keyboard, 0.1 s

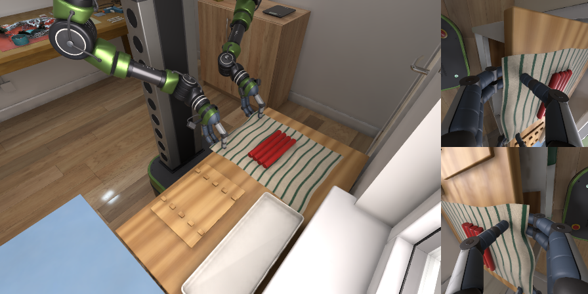R 8 616 604, 37 85 -37, -61 52 60, 21, tips 0 -18 145, 12 20 146, -12 19 146. L 157 616 776, 36 86 -37, 61 -52 -60, 18, tips 0 18 145, 12 -18 146, -12 -18 146. Base. Camera 626, 1 72 69, 100 -2 0

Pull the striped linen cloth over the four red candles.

R> a1 w1 x7 thumb 0 1 0 index 0 -1 0 middle 0 -1 0 L> r1 x10 thumb 0 2 3 index 0 -1 2 middle 0 -1 2
